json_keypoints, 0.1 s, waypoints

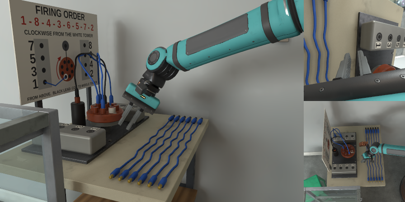R 696 -370 893, 53 8 -85, 85 2 53, 18. Camera 571 387 1142, 5 -97 -22, -100 -5 0
{"arm": {"points": [632.5, -379.9, 994.3, 679.4, -370.5, 882.6, 711.9, -369.9, 902.9]}}

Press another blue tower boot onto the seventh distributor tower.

{"arm": {"points": [656.2, -333.5, 992.0, 685.6, -305.1, 877.5, 720.7, -311.5, 891.4]}}
